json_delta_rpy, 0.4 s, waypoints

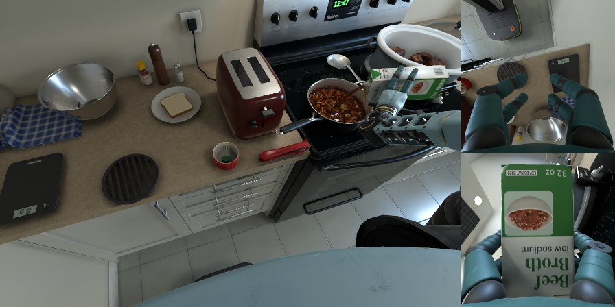R 493 -712 173, 58 -81 10, -12 -21 -97, 79, tips 19 -48 131, 19 47 131, -19 47 131, -19 -48 132. L 430 371 327, -1 0 -100, 24 97 0, 34, tips 19 25 131, 19 -25 131, -19 -25 131, -19 25 131. Camera 120 -22 643, 51 -16 -85, -30 -96 0

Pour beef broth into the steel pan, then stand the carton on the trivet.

{"right": {"position": {"x": 0.0, "y": 0.5, "z": 4.3}, "rotation": {"roll": -1.9, "pitch": 1.2, "yaw": 0.0}, "grip": 0.58, "thumb": {"thumb_x": -0.2, "thumb_y": 38.6, "thumb_z": -6.4}, "index": {"index_x": 0.0, "index_y": -60.3, "index_z": -22.9}, "middle": {"middle_x": 0.0, "middle_y": -60.3, "middle_z": -22.9}, "ring": {"ring_x": 0.0, "ring_y": 59.1, "ring_z": -18.9}}, "left": {"position": {"x": -0.4, "y": 0.3, "z": 0.1}, "thumb": {"thumb_x": 0.0, "thumb_y": 0.2, "thumb_z": 0.0}, "index": {"index_x": 0.0, "index_y": -0.2, "index_z": 0.0}, "middle": {"middle_x": 0.0, "middle_y": -0.1, "middle_z": -0.1}, "ring": {"ring_x": 0.0, "ring_y": 0.2, "ring_z": 0.0}}}
